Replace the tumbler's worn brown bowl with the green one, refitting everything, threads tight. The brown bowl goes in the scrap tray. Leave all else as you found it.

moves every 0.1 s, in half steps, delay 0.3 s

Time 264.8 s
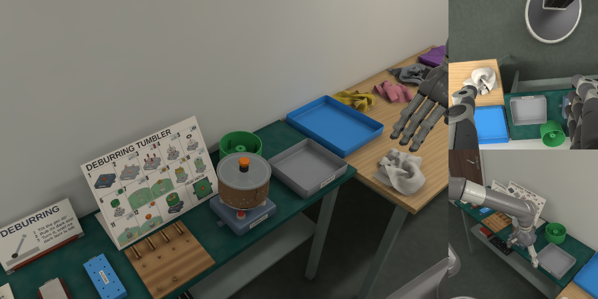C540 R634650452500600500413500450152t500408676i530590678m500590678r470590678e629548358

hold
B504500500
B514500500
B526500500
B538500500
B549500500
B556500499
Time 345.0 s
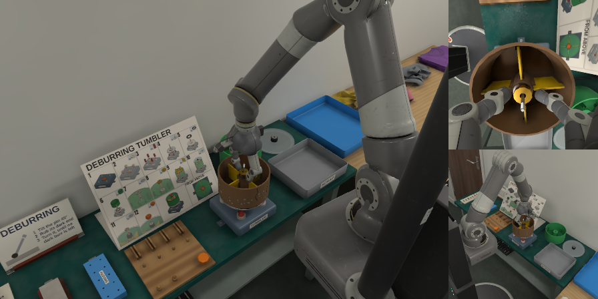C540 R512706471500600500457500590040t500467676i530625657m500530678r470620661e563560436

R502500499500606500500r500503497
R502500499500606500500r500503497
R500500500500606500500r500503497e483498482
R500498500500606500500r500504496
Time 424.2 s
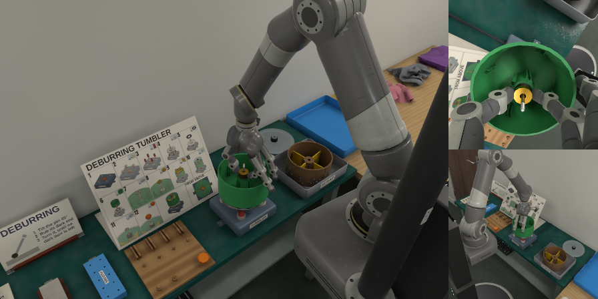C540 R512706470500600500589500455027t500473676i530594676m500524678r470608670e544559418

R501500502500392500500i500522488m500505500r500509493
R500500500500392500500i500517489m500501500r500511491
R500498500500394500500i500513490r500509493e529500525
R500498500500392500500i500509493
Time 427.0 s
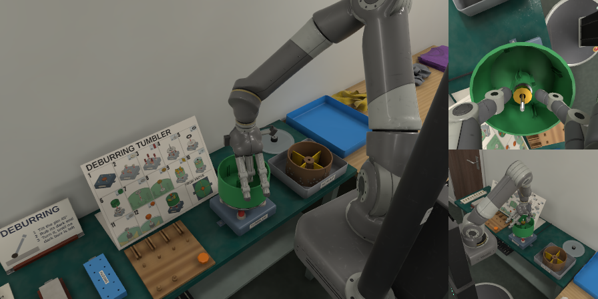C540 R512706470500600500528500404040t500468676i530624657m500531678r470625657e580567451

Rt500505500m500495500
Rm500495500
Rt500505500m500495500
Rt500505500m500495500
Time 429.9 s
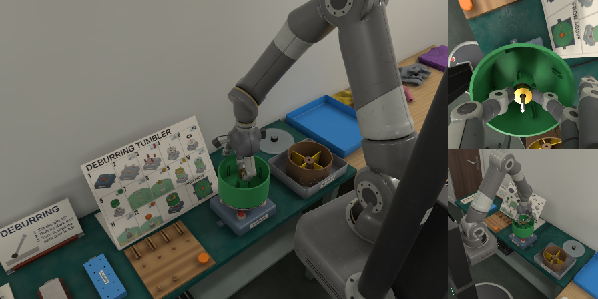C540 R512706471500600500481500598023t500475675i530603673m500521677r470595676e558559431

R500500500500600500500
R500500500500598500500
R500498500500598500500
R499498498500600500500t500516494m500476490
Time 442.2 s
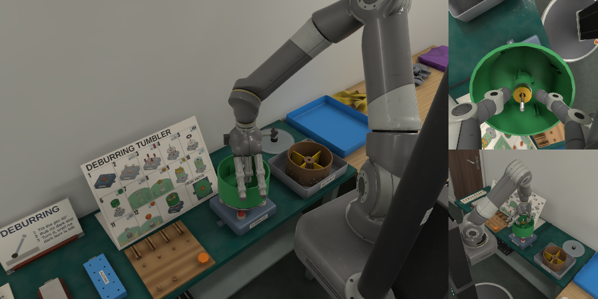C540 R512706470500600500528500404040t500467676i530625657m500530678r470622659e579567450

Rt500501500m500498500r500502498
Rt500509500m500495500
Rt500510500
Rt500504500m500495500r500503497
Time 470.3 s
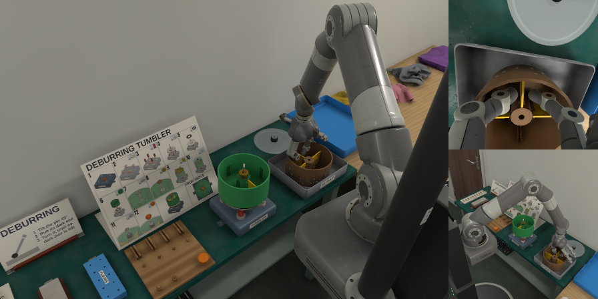C540 R570737527506600506571492570017t500479675i530624657m500519678r470624657e572587467

Rt500504500m500496500
Rt500504500m500496500
Rt500504500m500496500
Rt500499500m500495500
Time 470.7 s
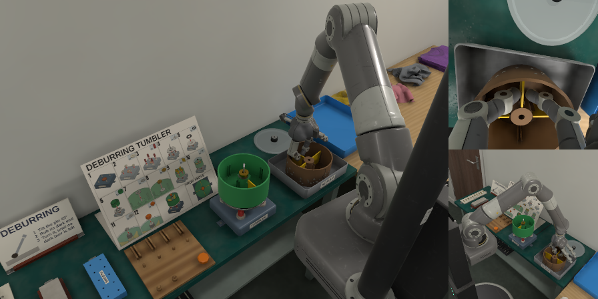C540 R570737527506600506571492570007t500483675i530624657m500514678r470624657e572587467

Rt500504498m500493497r500499500
Rt500514494i500495504m500479489r500494505
Rt500524488i500493506m500468480r500493506
R500496500t500525487i500492506m500466478r500492506
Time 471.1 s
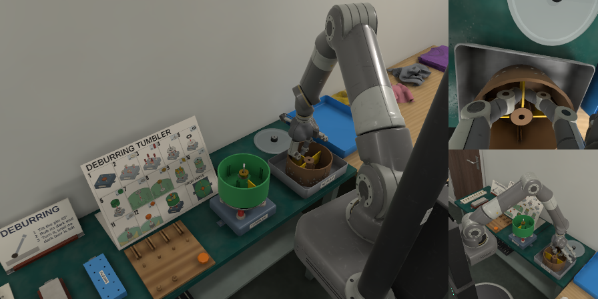C540 R570737527506600506571492570001t500486676i530624657m500510678r470624657e572587467

R500476500t500525487i500492506m500465478r500492506
R502456499i500492506r500492506e514470480
R501442497i500492505r500492505
R500436500i500492505r500492505
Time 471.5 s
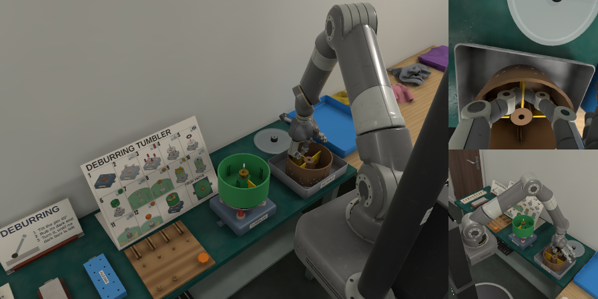C540 R570737527506600506571492570000t500488675i530618662m500508677r470617663e572587467

R498434501i500492505r500492505
R497434499i500492505r500492505
R492432495i500492504r500492504
R482428485i500492504r500494503
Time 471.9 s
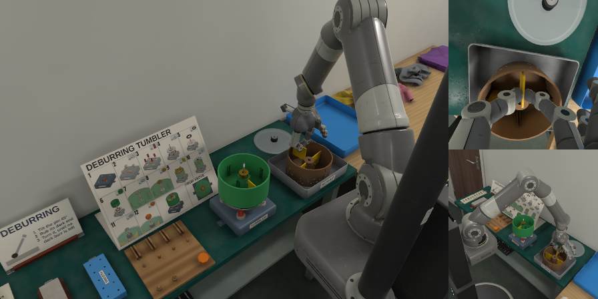C540 R571725527506600506571492570000t500488675i530608669m500508677r470607670e574579461

R457426467i500494503r500495502
R434426451498502501500
R418434440498504501500
R413446436499506498500
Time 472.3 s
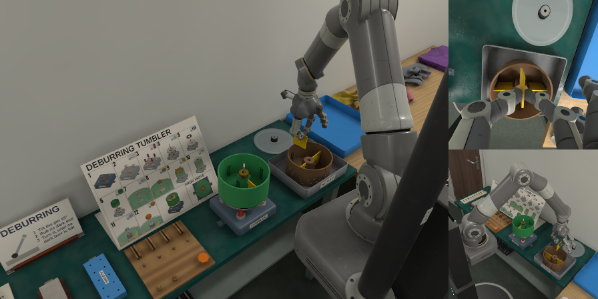C540 R569710526506600506571492570000t500488675i530598674m500508677r470598675e574570453

R412454434499506498500
R408460431498506501500
R408464431498508501500
R408468431497508499500
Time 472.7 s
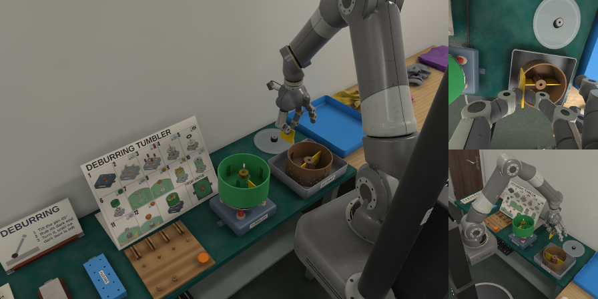C540 R552695513506600506573491568000t500488675i530595676m500508677r470596676e568560438

R405474431497506499500
R404480429500506500500e484490470
R407488430
R416498438498504501500
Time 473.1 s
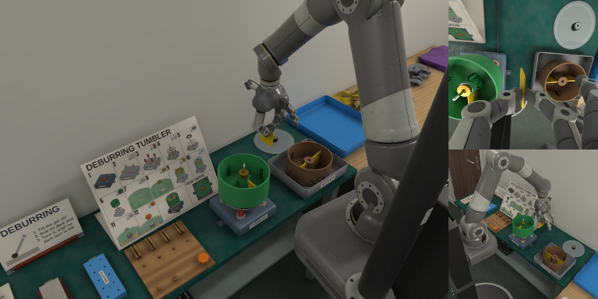C540 R531686498506600506577492564000t500488675i530595676m500508677r470596676e563555426

R438512455
R464522475
R487518489
hold
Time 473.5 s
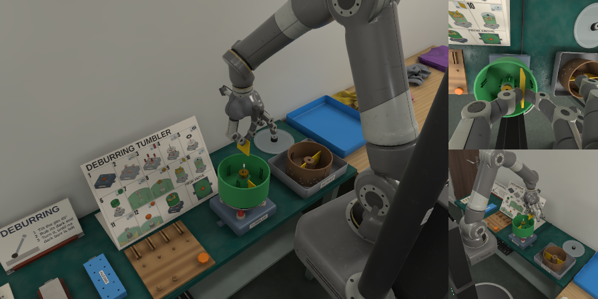C540 R511683482507600505579491560000t500488675i530595676m500508677r470596676e558554421

hold
hold
hold
R500512500502500499500
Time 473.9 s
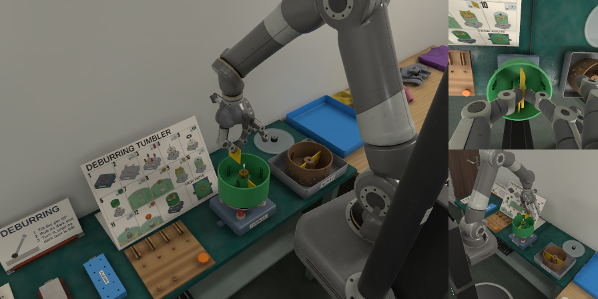C540 R506687479507600505579492560000t500488675i530595676m500508677r470596676e555555421

R498524501503500498500
R498530504
R499530505502500499500
R498528504
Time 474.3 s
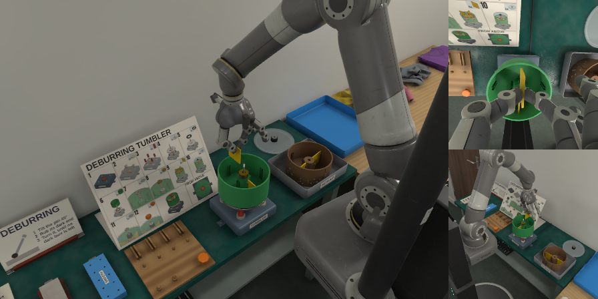C540 R506688479507600505579492560000t500488675i530595676m500508677r470596676e555555421

R498528501
R500530500
R500536500
R502546499
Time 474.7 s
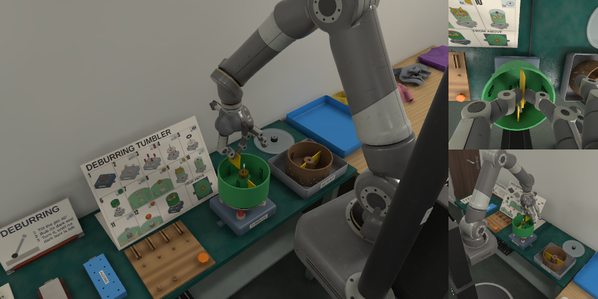C540 R505695480508599507579490560000t500488675i530595676m500508677r470596676e551558424

R502550499
R500544500
R500532500
R502518499
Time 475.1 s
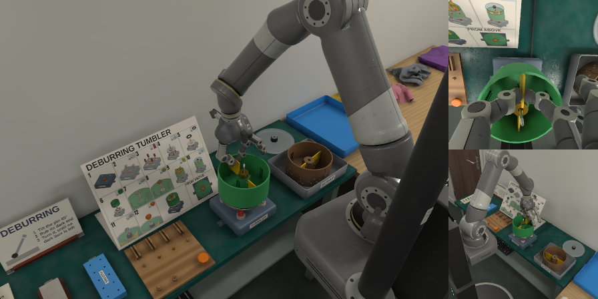C540 R505703480508599507579490560000t500488675i530595676m500508677r470596676e547561428

R502510499
R500506500
hold
hold
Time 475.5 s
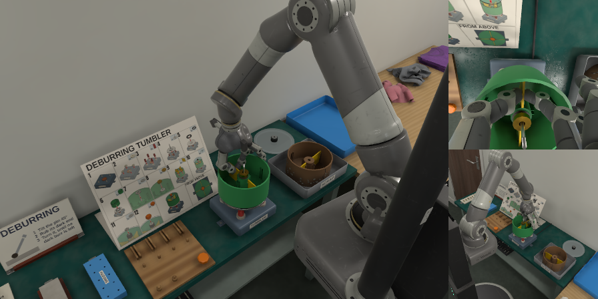C540 R505710480508599507579490560000t500488675i530595676m500508677r470597675e544564431

hold
Rt500512495m500481491r500498501
Rt500501500m500499500r500500501
Rt500499500m500501500r500499500
Rt500498500m500502500r500499500
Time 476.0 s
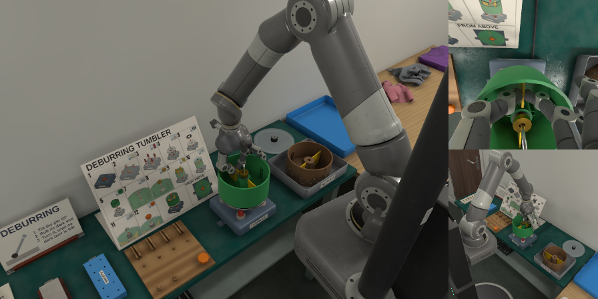C540 R505711480508599507579489560000t500488675i530595676m500508677r470598674e543565431

Rt500497499m500503499r500499500
Rt500492500i500508496m500508500r500505497
Rt500491500i500517491m500508500r500514492
Rt500495501i500517490r500518489
Ri500516489r500515491
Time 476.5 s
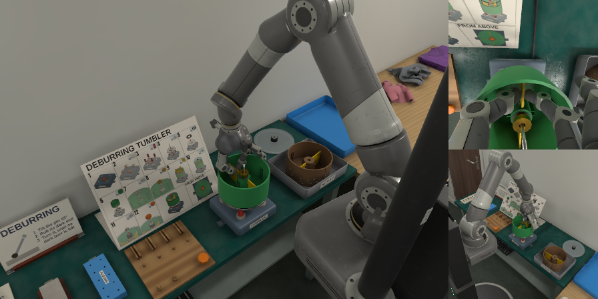C540 R505711480508599507579490560003t500485675i530595676m500511678r470599674e543565431

Ri500514489r500511492
R500484500i500511491r500507494
R500460500r500504496
R502440499i500504497r500503497
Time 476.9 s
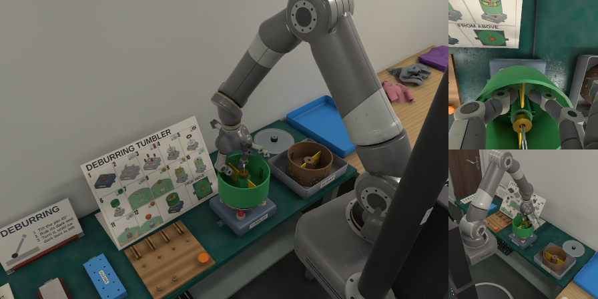C540 R505711480508599507579490560018t500478676i530613666m500519678r470617664e543565431

R502432499r500503497
R519436508500496500500
R549450524500488500500r500503497
R579472539497476499500r500503497
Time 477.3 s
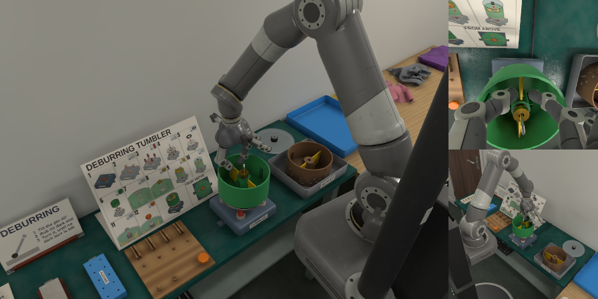C540 R505703480507599507579490560018t500478676i530624657m500519678r470619662e547561428

R598496551497460499500
R601514552500444500500r500505496
R592522545500432500500r500506495
R585524540500428500500
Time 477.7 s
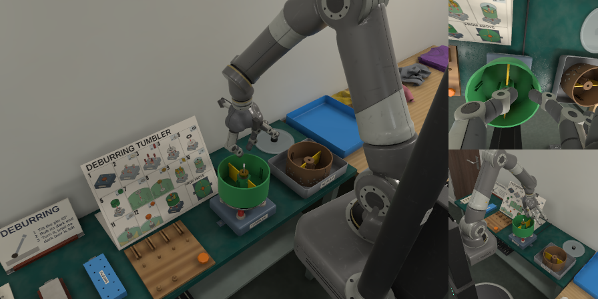C540 R515692484506600507573490568018t500478676i530625657m500519678r470616664e557555424

R580528541500424500500r500505496e556510539
R579530539499422498500r500505496e561514543
R581534538499422498500r500505496
R579538539500422500500r500503497
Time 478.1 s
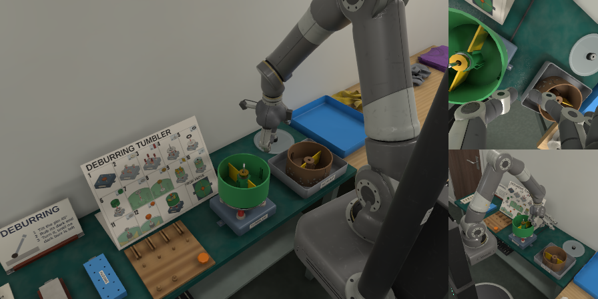C540 R536697495502600509532491594018t500478676i530625657m500519678r470618663e567555430

R580546541500424500500
R581560542500432500500
R576570538499442498500r500501499
R552564525500458500500
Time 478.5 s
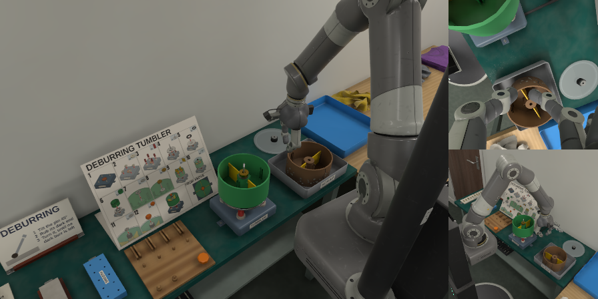C540 R554704504497600508472492596018t500478676i530625657m500519678r470623659e582560440

R523548512502474499500
R508526502502488499500
hold
hold
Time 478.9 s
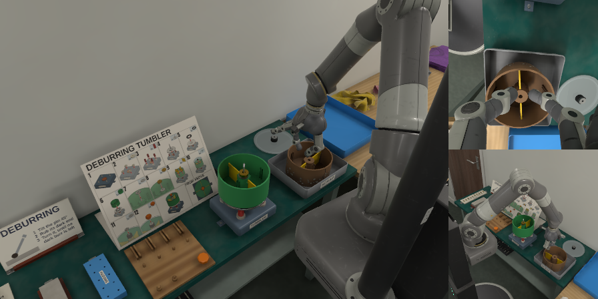C540 R569718512494600505433492574018t500478676i530625657m500519678r470624657e595570453

hold
R500522500
R501544502
R499556503
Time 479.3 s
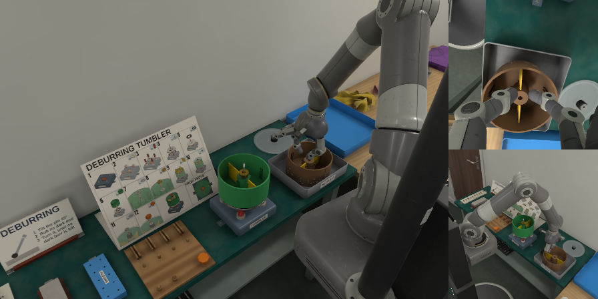C540 R570722512494600505429492570018t500478676i530625657m500519678r470624657e596572455

R500554500
R499544498
R500530500
R500516500
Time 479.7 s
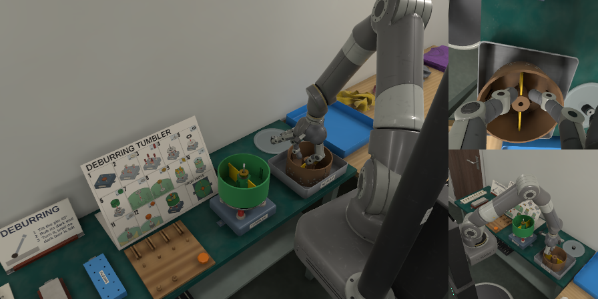C540 R570730512494600505430492571018t500478676i530625657m500519678r470624657e595577460

hold
hold
hold
Rt500505500m500497501
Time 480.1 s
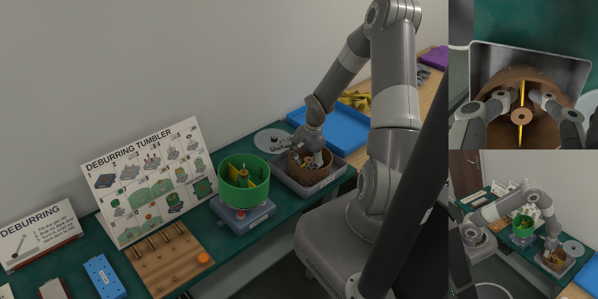C540 R570737512494600505430492571018t500478676i530625657m500519678r470624657e594582464

Rm500496501
Rt500505500m500495500
Rt500505500m500494500
Rt500505500m500494500
Rt500505500m500494500
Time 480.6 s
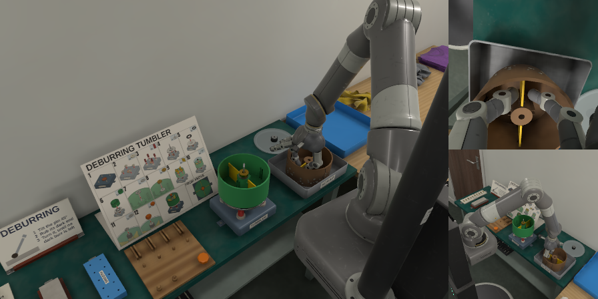C540 R570737512494600505430492571013t500481676i530625657m500517679r470624657e594582464

R500496500t500505500m500494500
R500476500t500505498i500499501m500492496r500499501
R500456500t500514493i500495504m500478488r500494505
R500442500t500523487i500493506m500465478r500493506
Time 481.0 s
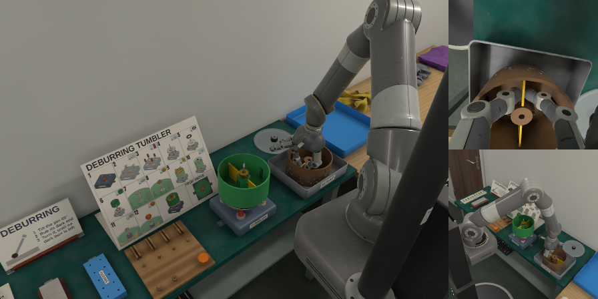C540 R570737512494600505430492571002t500486676i530625657m500511679r470624657e594582464

R499438498t500524486i500493506m500463476r500492506
R500436500t500525487i500492506m500462477r500492506
R499434498t500524487i500492506r500492506
R489432493i500492506r500492505
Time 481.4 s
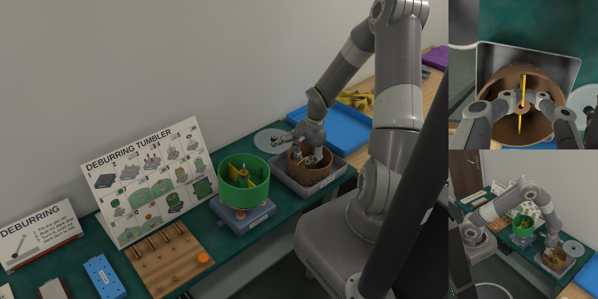C540 R570729512494600506430492570000t500488675i530621660m500509678r470620661e595576459

R476428484i500492505r500492505
R456422468500502500500i500492505r500492505e485454444
R439416457r500492505e477452434
R431416450i500494503r500492505
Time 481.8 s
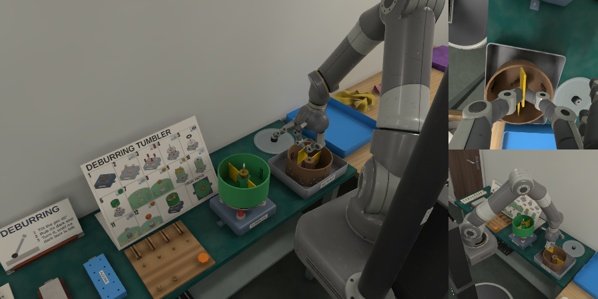C540 R570714512494600506430492570000t500489675i530612667m500509678r470611668e596567450

R427420448497504499500
R424422447i500495502
R422426444498504501500i500495502r500499500
R420430443498506501500i500495502
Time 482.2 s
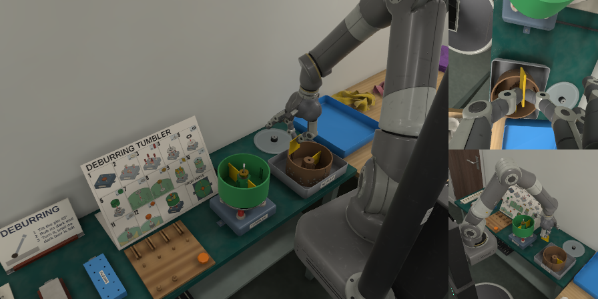C540 R557695503495600507430491571000t500489675i530604672m500509678r470601674e591556435

R416434441498506501500
R413440440498506501500r500498501
R411448437498506501500
R407464434498506501500
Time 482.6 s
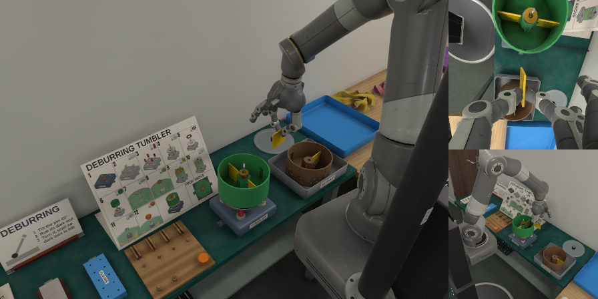C540 R540678490495600507433492574000t500489675i530597675m500509678r470598675e583549418

R407486434498504501500
R417526442498504501500
R429562451498504501500
R457580470
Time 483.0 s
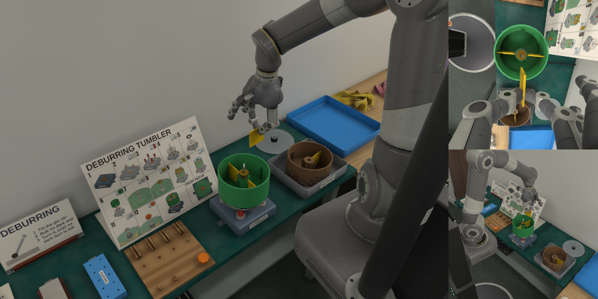C540 R520667476495600507437492577000t500489675i530595676m500509678r470596676e578546407

R480578486501502502500e482522560
R494558494e489516544
R500534500e493510523
R502516499
